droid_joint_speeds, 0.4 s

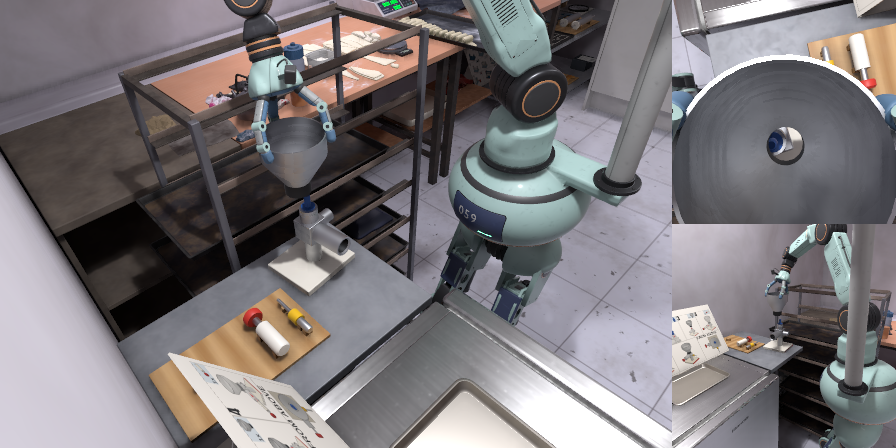R joints 28 22 83 25 80 5, 484 -142 319, 6 40 -92, 78 -59 -21, 119, tips 0 -69 148, 57 34 147, -58 34 147. Torso joints 312. Base. Camera 850 489 743, -44 -62 -65, -78 62 -6

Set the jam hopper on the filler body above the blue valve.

[0.07, 0.06, 0.21, 0.04, -0.12, -0.42, 0.27, 0.000, 0.000, 0.000, 0.000, -0.003, 0.000, -0.002, -0.003, 0.000, 0.000, 0.000, 0.000, 0.000]
